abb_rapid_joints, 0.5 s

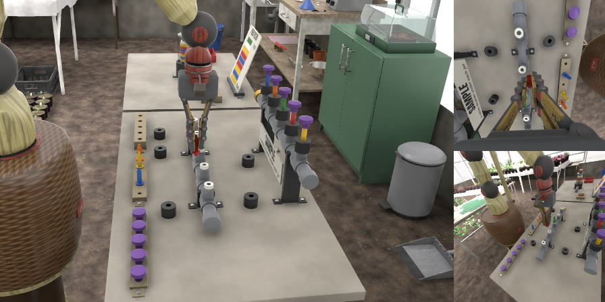R joints -2 3 32 105 0 41 -94, 502 20 154, -1 0 -100, -100 -10 1, 10. Torso joints 249. Camera 504 -1079 697, 6 89 -46, 100 -5 4
MoveAbsJ [-2.2,3.0,31.9,104.9,0.5,40.7,-93.8], vmax, fine, tool0;
g_MoveTo 9.6;
Set_torso [248.6];

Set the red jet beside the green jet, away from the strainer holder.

MoveAbsJ [-1.2,5.9,31.9,102.1,0.1,40.4,-94.5], vmax, fine, tool0;
g_MoveTo 6.1;
